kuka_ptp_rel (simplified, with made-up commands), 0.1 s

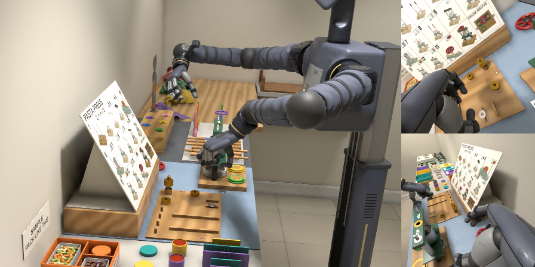R joints 63 65 -59 90 127 -69 -9, 502 -243 1057, -42 53 -73, 78 62 0, 62, tips 14 8 124, 24 85 125, 6 85 125, -10 40 66, -22 39 60. L joints 89 49 -111 131 36 -70 90, 449 141 925, 0 0 -100, -99 12 0, 18, tips 17 -24 106, 17 -70 107, 6 -43 74, -10 -41 66, -21 -39 59. Torso joints 720. Base. Camera 717 1595 1521, -14 -94 -31, -99 13 6

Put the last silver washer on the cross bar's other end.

R: PTP_REL {A1 0.08, A2 -0.01, A3 0.02, A4 -0.03, A5 0.01, A6 -0.07, A7 0.06}
L: PTP_REL {A1 -2.00, A2 1.07, A3 -1.08, A4 -1.78, A5 -2.64, A6 3.20, A7 -1.16}
L: GRIP(18.2)
